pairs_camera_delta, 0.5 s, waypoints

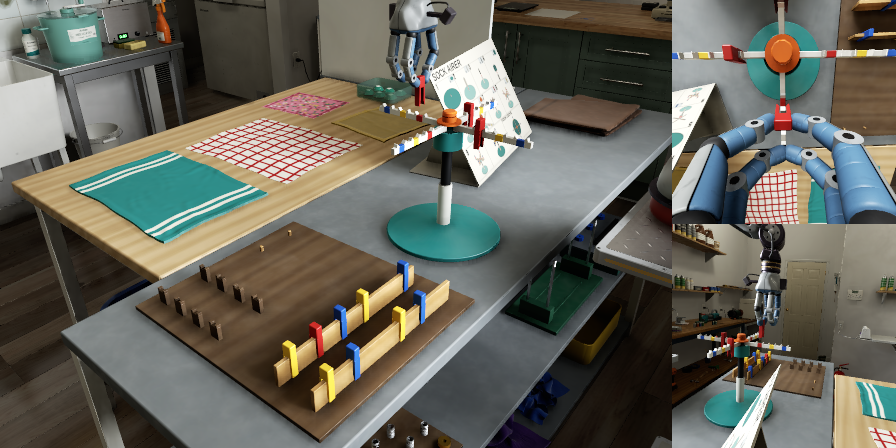R 150 -290 1150, 4 87 49, -68 38 -62, 11, tips 19 -14 145, 18 13 146, -18 6 143, -18 -3 143. Base. Camera 1499, -4 -87 -49

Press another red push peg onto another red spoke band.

position x=+5 y=+37 z=+18 rotation rx=-0.1 ry=+0.5 rz=+0.5 grip=-11 thumb thumb_x=-1 thumb_y=+32 thumb_z=-19 index index_x=-1 index_y=-45 index_z=-34 middle middle_x=+0 middle_y=-36 middle_z=-29 ring ring_x=+0 ring_y=+36 ring_z=-30 | base forward=+0 left=-1 turn_left=+0.0
